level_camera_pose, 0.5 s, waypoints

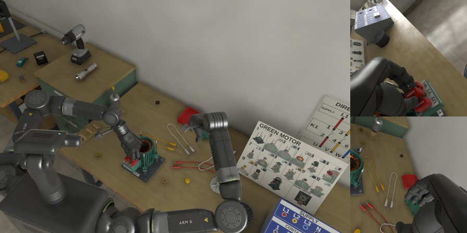R 130 875 678, 0 100 0, -27 0 96, 44, tips 15 17 124, 21 76 125, 4 76 125, -12 77 121, -28 79 109. L -149 1049 671, -1 100 1, -79 -1 62, 9, tips 15 -34 124, 24 -58 125, 6 -57 126, -10 -43 56, -22 -42 51. Base. Camera 1225, 4 75 66, 100 -5 0
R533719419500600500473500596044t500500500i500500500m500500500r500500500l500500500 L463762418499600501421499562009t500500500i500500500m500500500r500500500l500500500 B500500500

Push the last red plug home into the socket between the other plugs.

R533719419500600500472500596045t500499500m500501500r500499500 L463763418499600501421499561000t501491497i499504499m499506497
